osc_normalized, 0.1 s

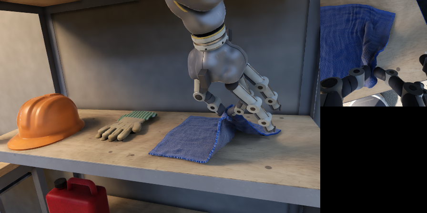R 575 -185 135, 47 -14 -87, -29 -96 0, 2, tips 0 -16 175, 30 95 177, 0 10 176, -30 95 177. Camera 57 -213 299, 90 34 -28, 33 -94 -8

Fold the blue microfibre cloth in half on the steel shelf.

[0.008, 0.103, -0.013, -0.023, 0.016, 0.179, 1.00, 0.000, 0.000, 0.000, 0.000, 0.000, 0.000, 0.000, 0.000, 0.000, 0.000, 0.000, 0.000]
